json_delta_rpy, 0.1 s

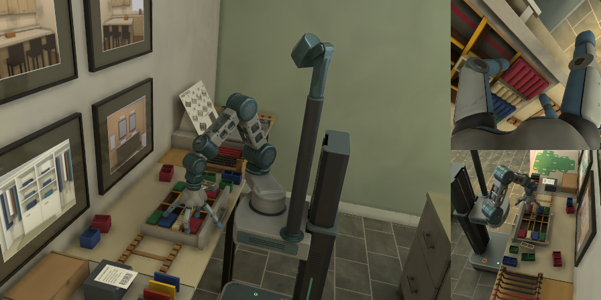R 335 148 851, -1 1 -100, -2 100 1, 93, tips 0 -56 158, 115 0 146, 0 56 158, -116 0 145. Base. Camera -83 1344 1749, 22 -88 -41, -96 -28 7

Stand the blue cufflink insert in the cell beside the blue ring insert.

{"arm": {"position": {"x": 0.0, "y": 0.0, "z": 6.5}, "grip": 0.59, "index": {"index_x": 3.0, "index_y": 0.0, "index_z": -2.5}, "ring": {"ring_x": -2.2, "ring_y": 0.0, "ring_z": -1.1}}}
